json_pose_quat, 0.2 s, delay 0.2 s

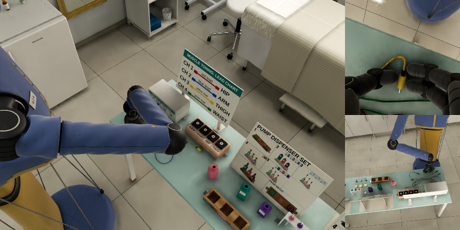R 543 71 826, 3 1 -100, -59 80 -1, 13, tips 0 -18 158, 15 17 160, -15 17 160. Base. Camera 344 -920 2337, 24 55 -80, 92 -39 0
{"arm": {"position": [0.543, 0.071, 0.826], "rotation": [0.015, -0.313, 0.950, 0.002], "gripper": 0.013, "thumb": [0.000, -0.018, 0.158], "index": [0.015, 0.017, 0.160], "middle": [-0.015, 0.017, 0.160]}, "base": [0.000, 0.000, 0.000]}

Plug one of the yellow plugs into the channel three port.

{"arm": {"position": [0.545, 0.072, 0.822], "rotation": [0.016, -0.313, 0.950, 0.002]}}
